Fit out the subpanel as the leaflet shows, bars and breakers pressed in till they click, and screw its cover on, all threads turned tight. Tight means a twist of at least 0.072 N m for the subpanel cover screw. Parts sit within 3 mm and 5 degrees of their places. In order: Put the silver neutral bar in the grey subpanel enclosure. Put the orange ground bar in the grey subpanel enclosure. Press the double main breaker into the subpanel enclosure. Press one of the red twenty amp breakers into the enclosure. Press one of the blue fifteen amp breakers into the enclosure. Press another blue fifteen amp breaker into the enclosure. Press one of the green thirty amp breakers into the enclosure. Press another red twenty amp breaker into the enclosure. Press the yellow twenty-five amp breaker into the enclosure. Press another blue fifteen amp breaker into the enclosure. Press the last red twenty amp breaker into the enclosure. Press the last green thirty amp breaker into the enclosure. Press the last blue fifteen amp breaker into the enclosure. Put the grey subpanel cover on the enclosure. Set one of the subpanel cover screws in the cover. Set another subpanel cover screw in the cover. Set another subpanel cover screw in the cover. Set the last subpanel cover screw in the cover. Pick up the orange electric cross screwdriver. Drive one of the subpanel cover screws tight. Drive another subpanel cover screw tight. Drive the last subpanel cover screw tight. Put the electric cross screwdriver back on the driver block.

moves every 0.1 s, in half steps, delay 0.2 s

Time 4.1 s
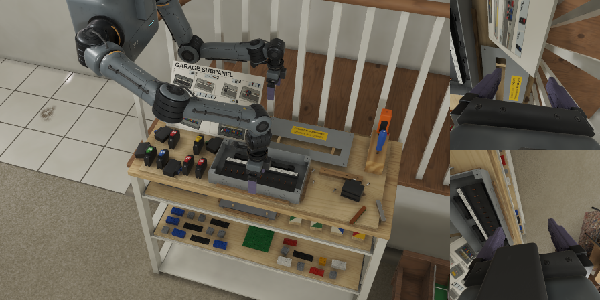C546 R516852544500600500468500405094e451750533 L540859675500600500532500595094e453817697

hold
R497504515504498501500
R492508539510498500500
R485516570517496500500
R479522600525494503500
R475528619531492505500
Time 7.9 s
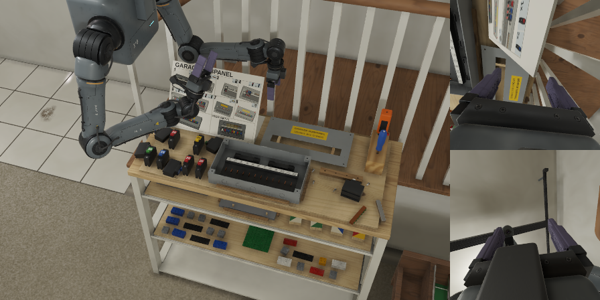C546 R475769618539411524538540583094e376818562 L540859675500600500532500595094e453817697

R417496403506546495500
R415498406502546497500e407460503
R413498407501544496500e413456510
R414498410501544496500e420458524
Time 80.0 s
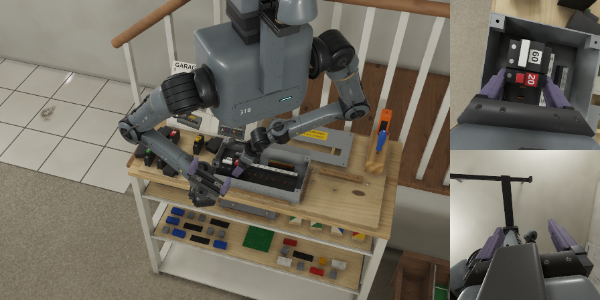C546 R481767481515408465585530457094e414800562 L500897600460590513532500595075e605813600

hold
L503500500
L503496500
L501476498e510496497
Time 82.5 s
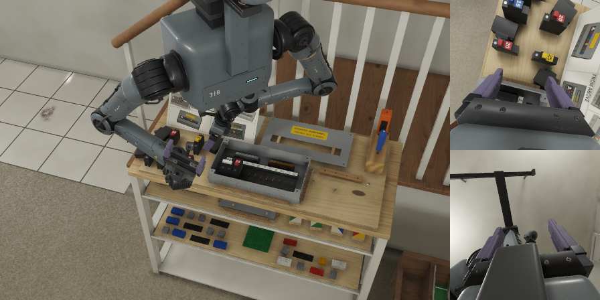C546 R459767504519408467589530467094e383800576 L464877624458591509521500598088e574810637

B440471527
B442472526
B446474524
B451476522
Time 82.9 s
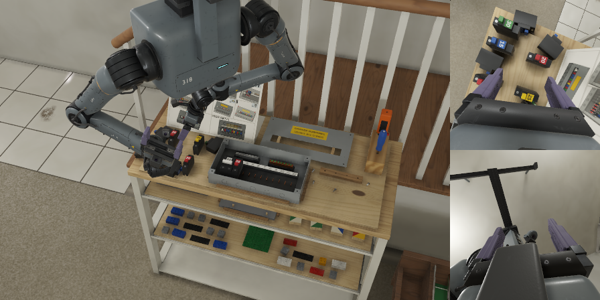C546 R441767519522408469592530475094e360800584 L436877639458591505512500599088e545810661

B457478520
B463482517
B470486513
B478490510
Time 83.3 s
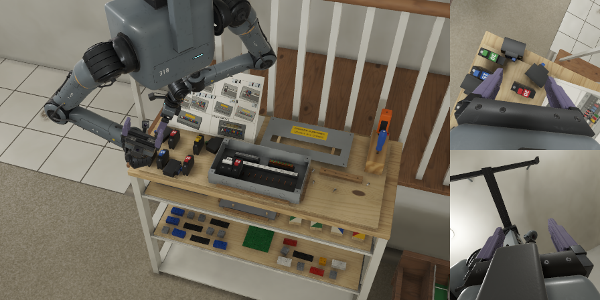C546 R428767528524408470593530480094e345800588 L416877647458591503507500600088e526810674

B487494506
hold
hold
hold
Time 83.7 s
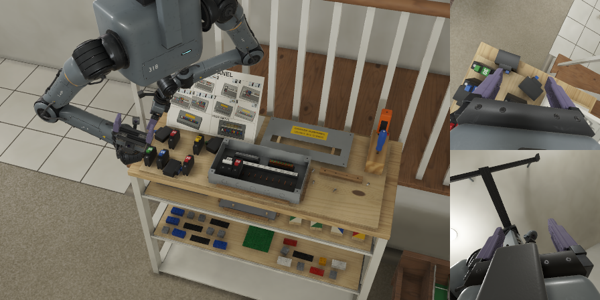C546 R422767532525408470594531482094e336800590 L407877651458591501504500600088e514810682

hold
hold
hold
L502500497500500500470
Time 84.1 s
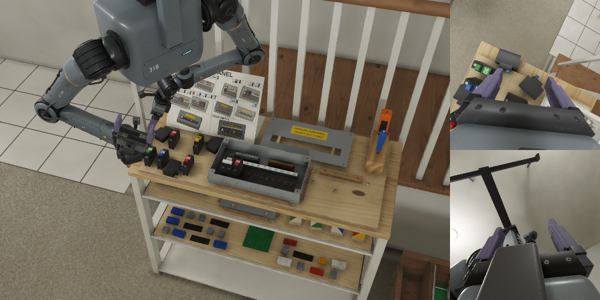C546 R422767531524408470594530482094e336800590 L408877651458591501504500600088e514810682

L507502480499504492500
L515506457497510483500
L526512428495518472500
L537516406494524464500
L540514394493526461500
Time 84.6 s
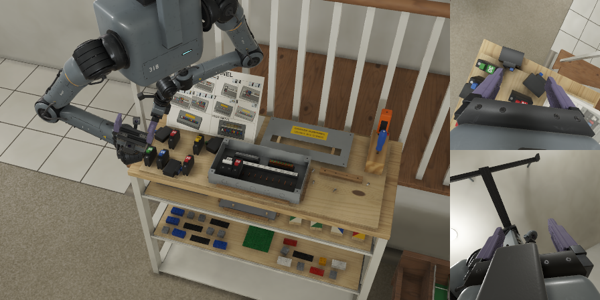C546 R422767531524408470594530482094e336800590 L410878646463593502508501600088e512812679

L538512400495524462500
L530508423495518469500
L518504449497512480500
L509502477499506492500
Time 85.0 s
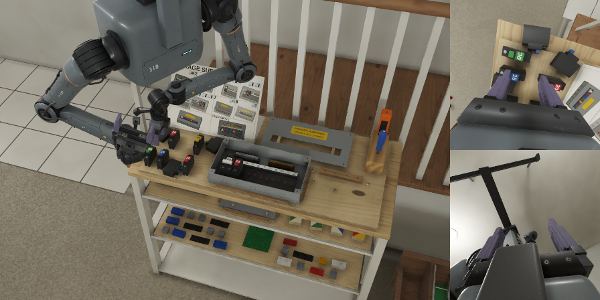C546 R422767531524408470594530482094e336800590 L419881623494600501528501596058e504820659

L503502495500502497500
L502500501
hold
hold
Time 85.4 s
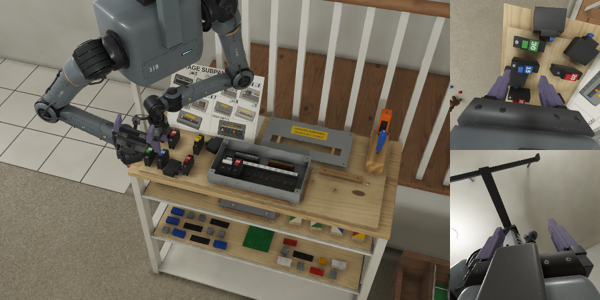C546 R422767531524408470594530482094e336800590 L421882618500600500532500595058e503820656

hold
hold
L500518500
L500536500
L500546500
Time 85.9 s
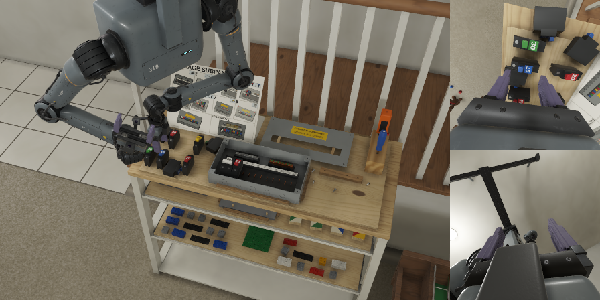C546 R422767531524408470594530482094e336800590 L421883618500600500532500595058e502820656

L500548500
L500544500
L498532499
L498516499
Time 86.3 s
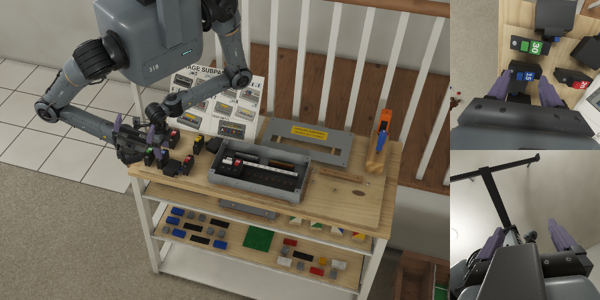C546 R422767531524408470594530482094e336800590 L421892618500600500532500595058e501820656

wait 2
L502500501500500500460
L500500500500500500460
L500500500500500500460
hold
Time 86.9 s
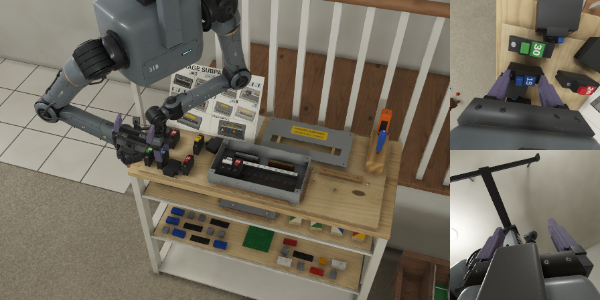C546 R422767531524408470594530482094e336800590 L421895618500600500532500595058e500821657

hold
L500500500500500500460
L500500500500500500490
L500500500500500500490
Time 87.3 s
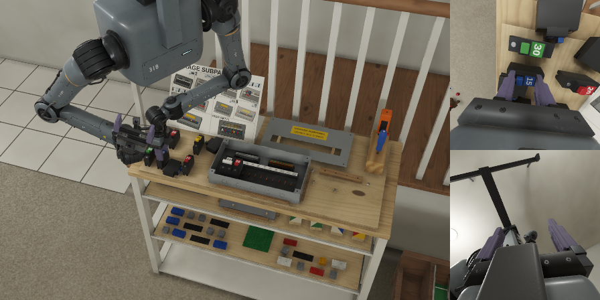C546 R422767531524408470594530482094e336800590 L421895618500600500532500595040e500821657

L500500500500500500490
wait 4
L501474498
L503442500
L506414499
L514400498e520496502
L536404491e527492517
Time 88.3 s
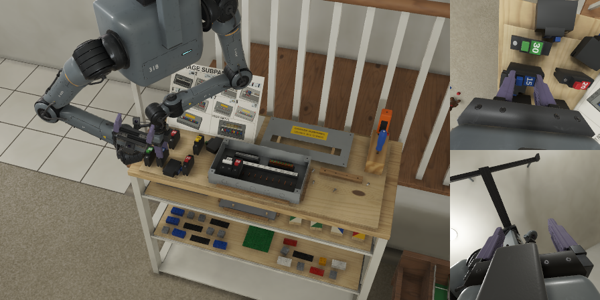C546 R422767531524408470594530482094e336800590 L421889618500600500532500595039e502820657

L560422484e535488530
L588454479e545480551
L612484473e545472571
L623496471e532466586
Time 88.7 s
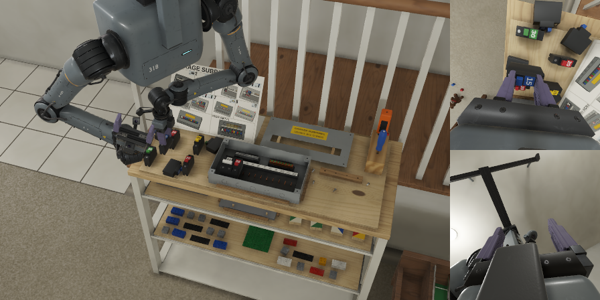C546 R422767531525408471594530482094e336800590 L431868615499600500532500595039e510817663

L624500470
L623500467
L623500467
L625500468
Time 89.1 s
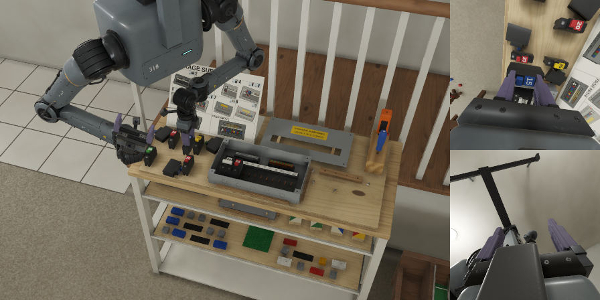C546 R422767531525408471594531482094e336800590 L458867609499600501532500595039e511810684

L628502468
L628502468
L624504470
L605514476
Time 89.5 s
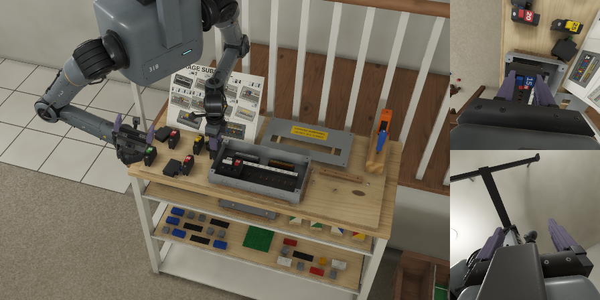C546 R422767531525408470594531482094e336800590 L482867603499600500532500595039e497810692

L580530483
L549558490
L521582495
L503578500
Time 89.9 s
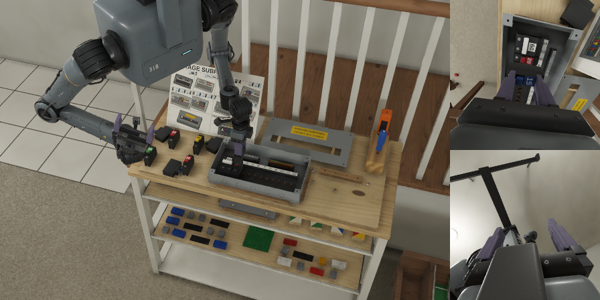C546 R422767531524408470594530482094e336800590 L506871598500600500532500595039e478815683

L497560500
L497532500
hold
L500500500
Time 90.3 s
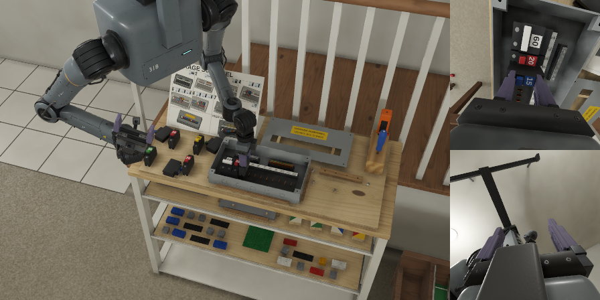C546 R422767531524408470594530482094e336800590 L507886598500600500532500595039e473815679

hold
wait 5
L503500500
hold
hold
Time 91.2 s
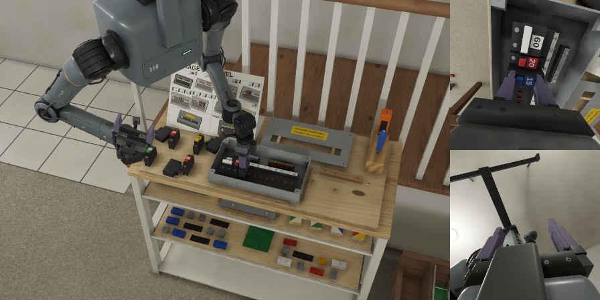C546 R422767531524408470594530482094e336800590 L507887598500600500532500595039e473815679

hold
L497510500
L494522501499500502500
L494524501
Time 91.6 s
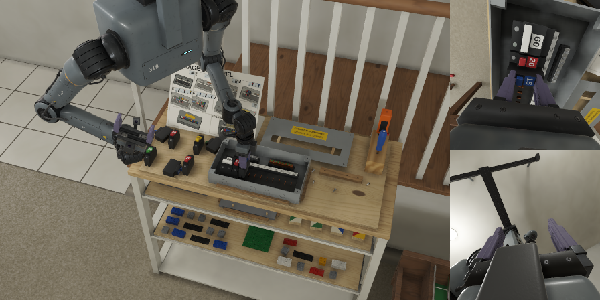C546 R422767531524408470594530482094e336800590 L507887598500600500532500595039e473815679

L496520499
L501520498498500499500
L501520498
L501518498
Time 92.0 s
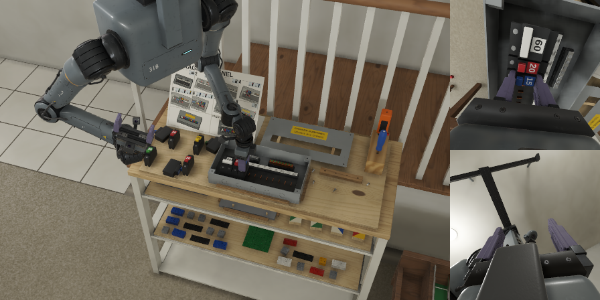C546 R422767532524408470594530482094e336800590 L506892598499600500532500595039e470816677

hold
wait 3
L501514498
L498514499498500499513
hold
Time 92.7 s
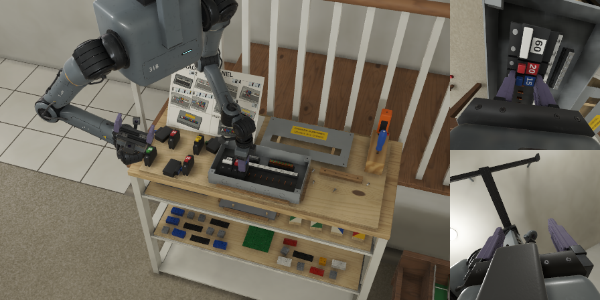C546 R422767532524408470594530482094e336800590 L506892598499600500532500595039e469816677

hold
hold
L503512510
hold
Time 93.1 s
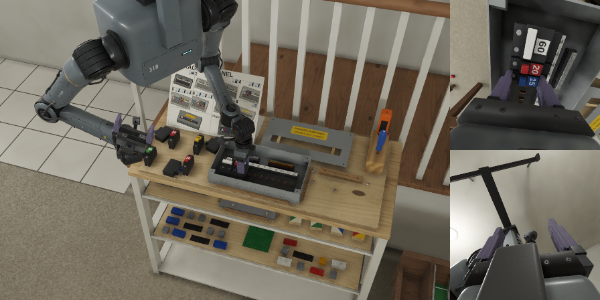C546 R422767531524408471594530482094e336800590 L505892597500600500532500595051e470816677

L503508510
L503488510
L501464508
L500450500
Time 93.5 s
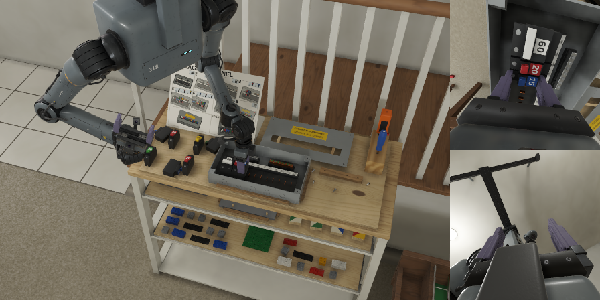C546 R422767531524408471594530482094e336800590 L506892598500600500532500595052e470816677

L498454499
L499472502
hold
hold
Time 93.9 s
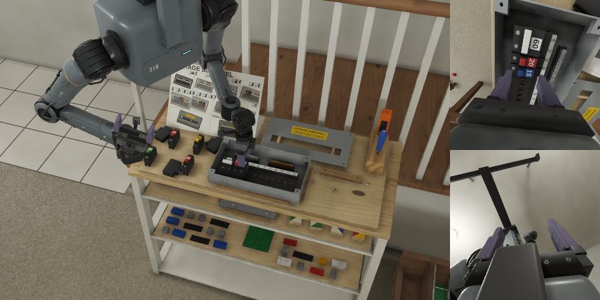C546 R422767531524408470594530482094e336800590 L506882598500600499532501595052e474815681

hold
hold
B501499504
B501497510
B500494518
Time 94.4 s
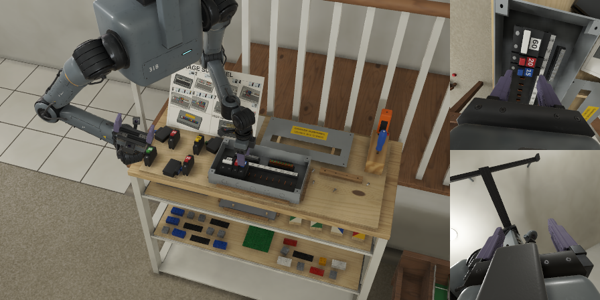C546 R423767531525408471594530483094e336800589 L506882599500600499531501595052e473815681

B500491525
B501489532
B501487539
L501500498 B501485546
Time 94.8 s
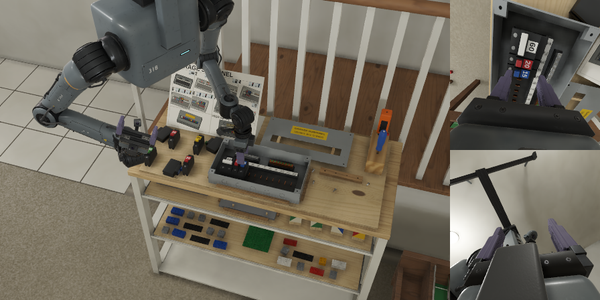C546 R426767529526408472595530488094e336800583 L504882601500600499526501597052e469815682

B502483552
B502481557
B502479562
B503478567
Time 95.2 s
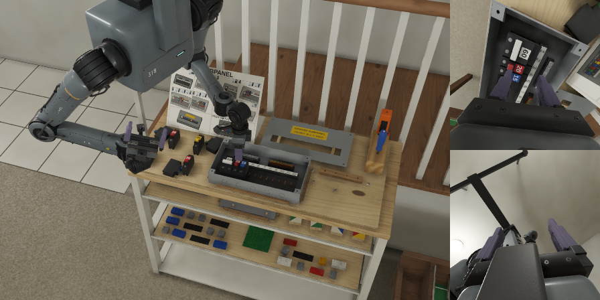C546 R434767524530408476595530502094e337800566 L501882607500600499511501599052e455815681

B503477571
B503476574
B503474577
B503473580
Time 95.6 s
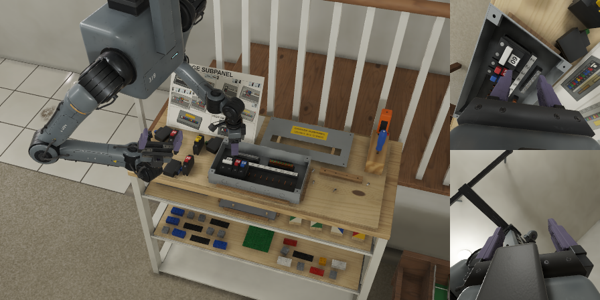C546 R447767519534408483593530522094e343800540 L496882614500600499490501599052e435815677

B503473581
B504473581
B504473582
B504474582
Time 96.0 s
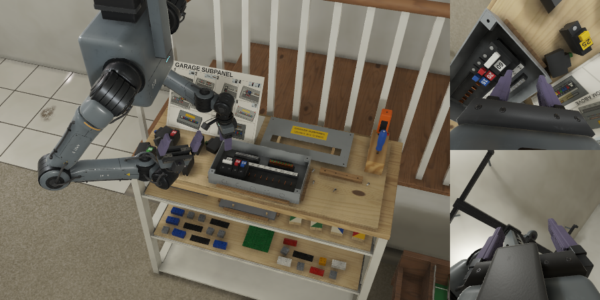C546 R465767517538408493583530547094e361800506 L485882622500600499463501593052e407815664

B503474581
B503474578
B503475575
B503476573
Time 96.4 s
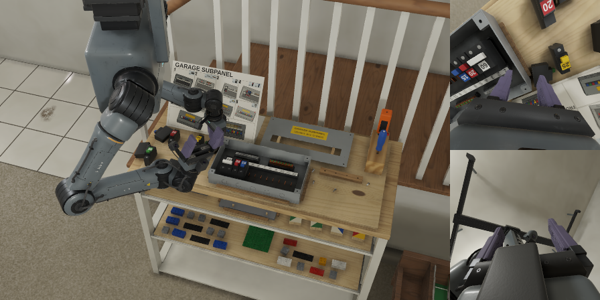C546 R481767519538408503569530566094e383800483 L475882626500600499441501581052e388815647

B503477569
B502478565
B502480560
B502482554
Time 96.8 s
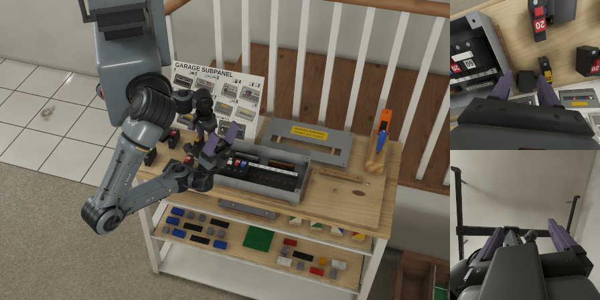C546 R493767524537408510555530578094e401800471 L466882627501600499427501568052e379815634

B502484548
B501486543
B501488536
B501491529
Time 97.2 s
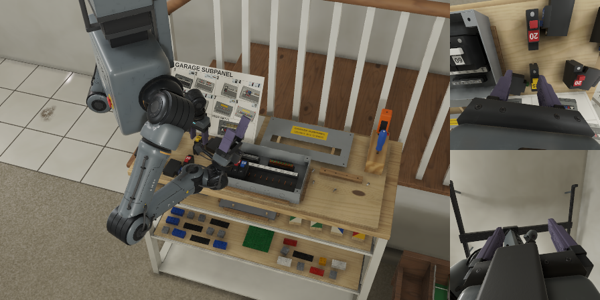C546 R503767530534408516540530587094e425800460 L458882627501600499416501554052e370815616

B500493522
B500495515
B500498507
hold
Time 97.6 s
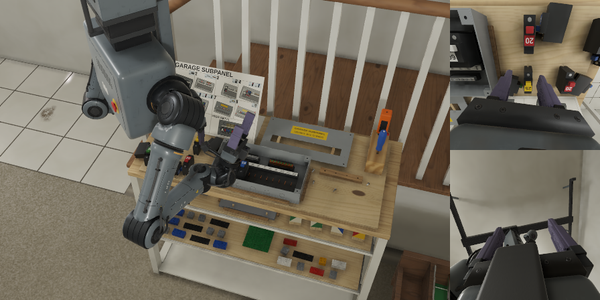C546 R506767533533408519534530589094e434800458 L455882626501600500412501548052e368815609

hold
hold
hold
hold
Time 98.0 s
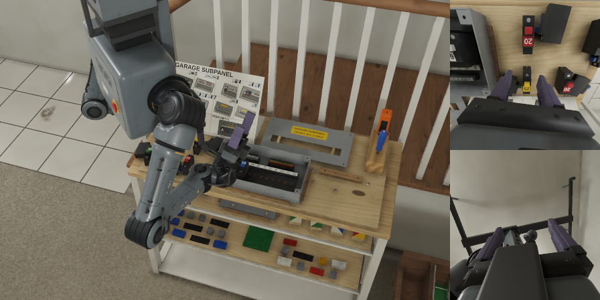C546 R507767533533408519533530589094e434800458 L455882626501600500412501547052e368815609

L499500502500502500506
L490500510502512497500
L479500519507526493500
L465500532511540491500
L458500542514550488500
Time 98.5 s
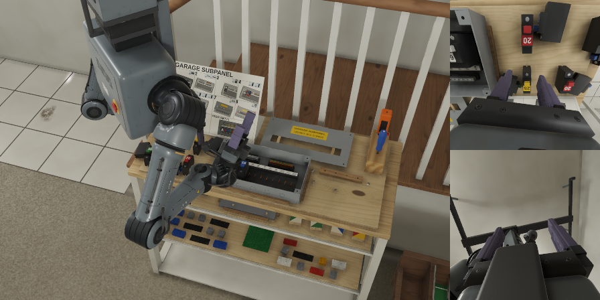C546 R507767533533408519533530589094e434800458 L454882628502600501415501553058e364813608

L457500543515556486500
L457500543515556486500
L456498545515556486500
L456498542515556486500e479474463
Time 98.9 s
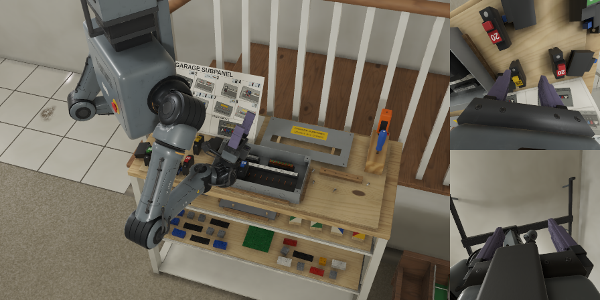C546 R507767533533408519533530589094e434800458 L445882637514599508442501582058e356806595

L454500541515556486500e467478506
L455498544513556485500e456478538
L451498546507556480500e450478565
L442500547501554478500
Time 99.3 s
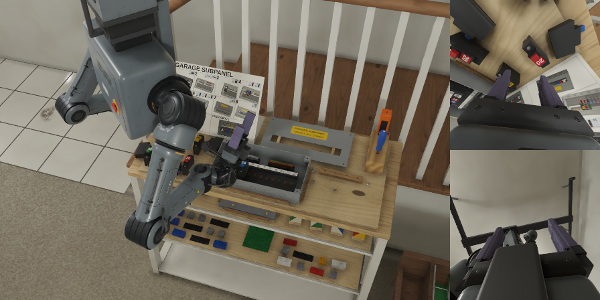C546 R507767533533408519533530589094e434800458 L436882645526596511476496597058e352802591

L436500550493552475500
L432498552485552472500
L429500555482550470500
L428508557481548472500
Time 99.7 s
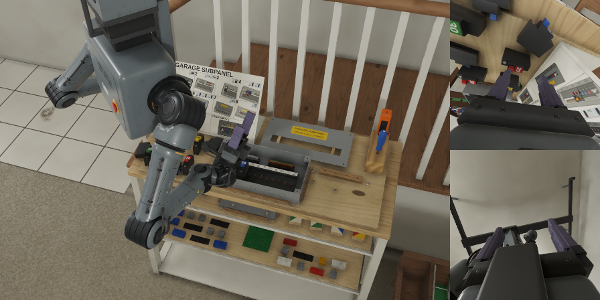C546 R507767533533408519533531589094e434800458 L421882657546589494522495597058e339794615

L438532550481540475500
L450554540483534479500e543494633
L466560525490522486500e549500605
L479552517496510495500
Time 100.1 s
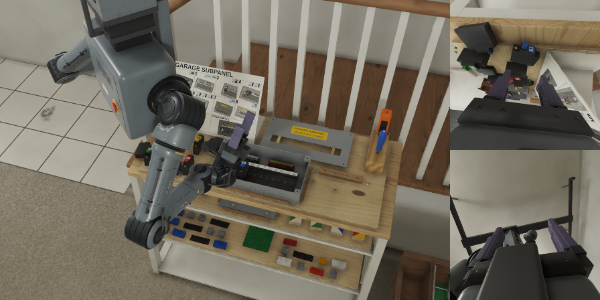C546 R506767533533408519533530589094e434800458 L407887668557575465553500585058e342791643

L490534503498504499500
L497512500
hold
hold
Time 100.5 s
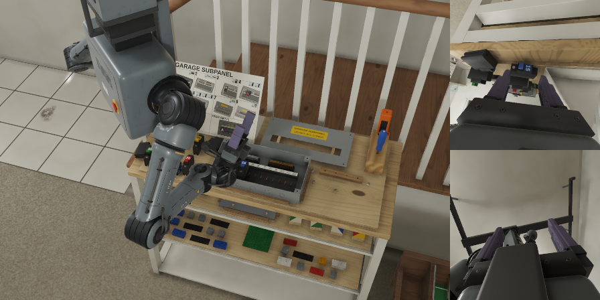C546 R507767533533408519533530589094e434800458 L403895671557570458560500580058e349793652

hold
hold
hold
L510512492
L520524485
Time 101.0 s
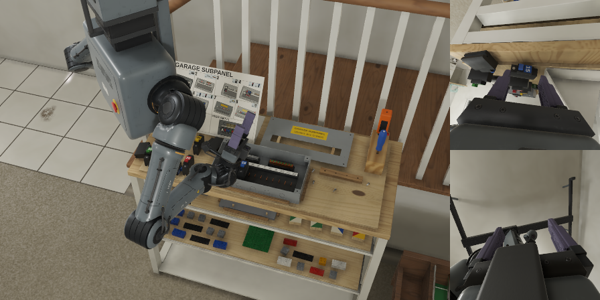C546 R507767533533408519533530589094e434800458 L403896671557571458560500580058e349792652

L528532478
L528534478
L523530482
L519524487
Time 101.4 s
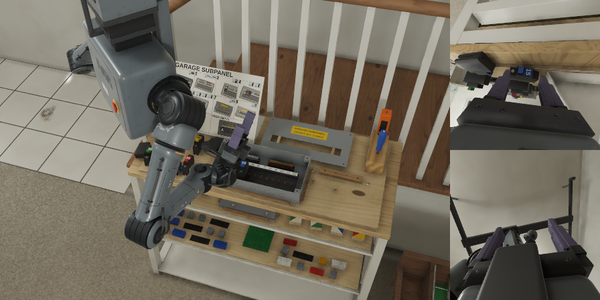C546 R507767533533408519533530589094e434800458 L406900668557571458560500580058e351796651

L511512495
hold
L498500499
hold
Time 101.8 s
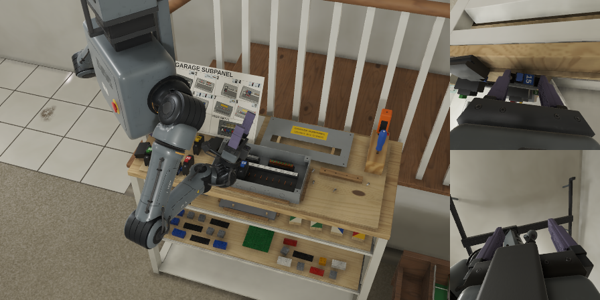C546 R507767533533408519533530589094e434800458 L411905665557571458560500580058e355799650

hold
hold
hold
L498500499
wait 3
L500500500500498500460
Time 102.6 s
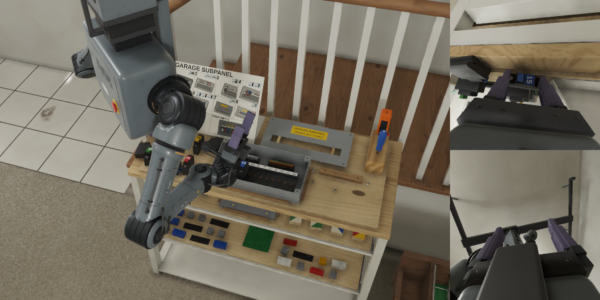C546 R507767533533408519533530589094e434800458 L410905665557571458560500580058e355799650

L500500500500498500460
L500500500499500502460
hold
L500500500500500500460
L498500499500500500460
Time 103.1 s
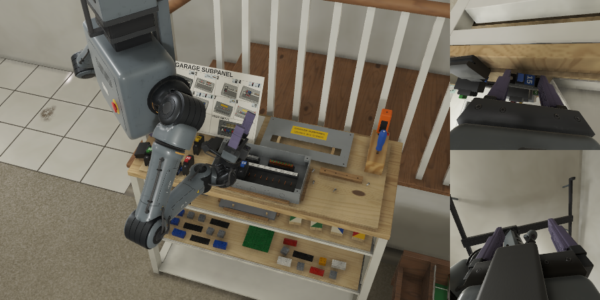C546 R507767533533408519533530589094e434800458 L410905665557571458559500581044e355799650

hold
hold
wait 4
L500484500
L500464500
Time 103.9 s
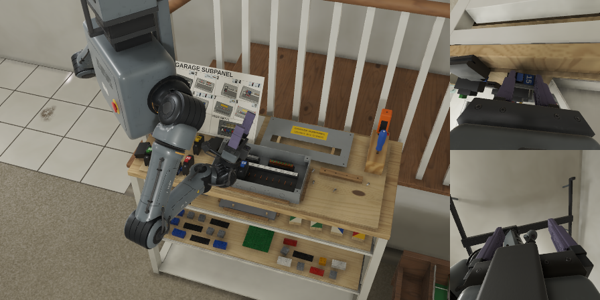C546 R507767533533408519533530589094e434800458 L410905665557571458559500581039e355799649

L499444502
L500434500
L500444500
L500462500
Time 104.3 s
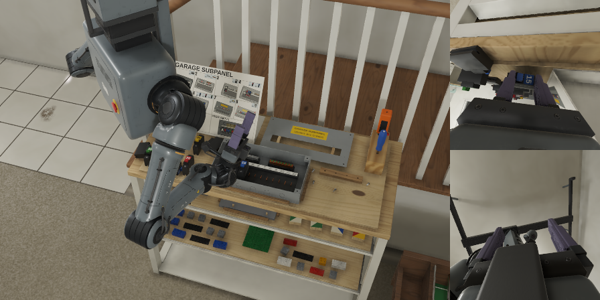C546 R507767533533408519533530589094e434800458 L410896665556571458559501581039e346794646

L502480501
L502492501
hold
hold
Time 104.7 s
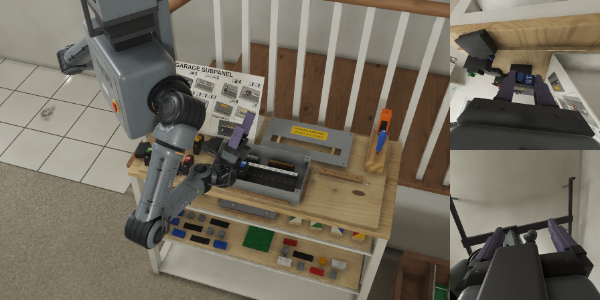C546 R507767533533408519533530589094e434800458 L410889665557571458559501581039e344791645

hold
R500490500e500492500 L500490500e501496496
R500474500e500476500 L500474500e501480496
R500460500e501462498 L500460500e500464497
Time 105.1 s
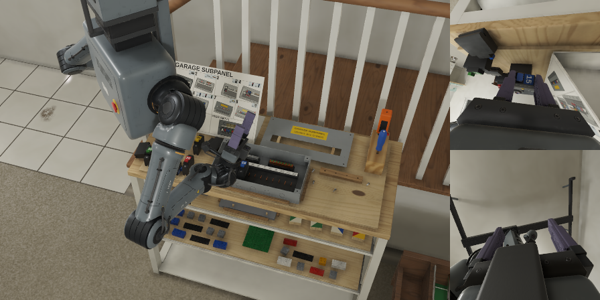C546 R507767533533408519533530589094e434800458 L410889665557571458559501581039e344791645

R500452500e503456495 L500450500e497456498
R500452500e503456495 L500452500e496456499
R500456500e501460498 L498458499e497458500
R500462500e499462502 L500462500e502462501
